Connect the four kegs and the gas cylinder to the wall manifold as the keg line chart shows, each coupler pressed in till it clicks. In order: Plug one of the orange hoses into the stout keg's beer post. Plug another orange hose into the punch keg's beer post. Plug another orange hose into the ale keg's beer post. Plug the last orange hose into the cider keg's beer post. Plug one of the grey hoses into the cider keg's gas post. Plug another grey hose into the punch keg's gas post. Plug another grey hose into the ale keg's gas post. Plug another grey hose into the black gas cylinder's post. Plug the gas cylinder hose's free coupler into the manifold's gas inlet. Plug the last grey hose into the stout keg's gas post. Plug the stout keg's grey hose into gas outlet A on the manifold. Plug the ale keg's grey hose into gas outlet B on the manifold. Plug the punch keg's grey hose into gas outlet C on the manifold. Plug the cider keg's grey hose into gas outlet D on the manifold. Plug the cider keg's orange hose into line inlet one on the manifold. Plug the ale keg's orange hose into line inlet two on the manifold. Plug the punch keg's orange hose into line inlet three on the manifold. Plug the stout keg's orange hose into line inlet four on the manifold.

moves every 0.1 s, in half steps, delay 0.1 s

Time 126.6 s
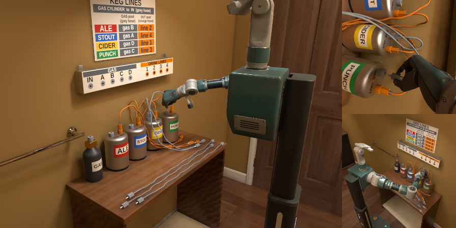C519 R490619648478563575404498473005t515532624i517560625m507545563r490543556l478542551e603570603

R500508496500500504500
hold
R500498496
hold
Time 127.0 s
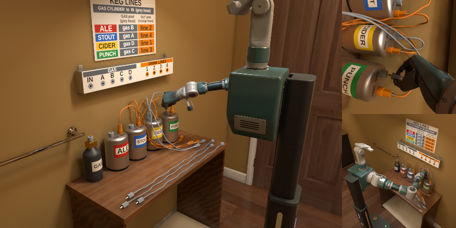C519 R490621648476562575404495473005t515532624i517560625m507545563r490543556l478542551e603571602

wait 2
R503502499
R503504499
R503508497t505520493
R501510496
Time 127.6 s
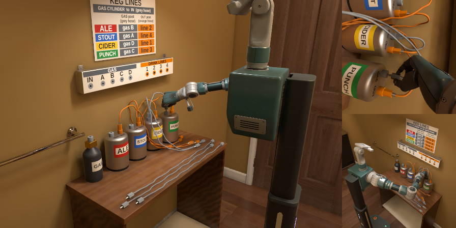C519 R490621648476562575404495473005t515532624i517560625m507545563r490543556l478542551e603572602

R501510496
R503508497
R503510497501500498500
R503512499t505524491i503480492
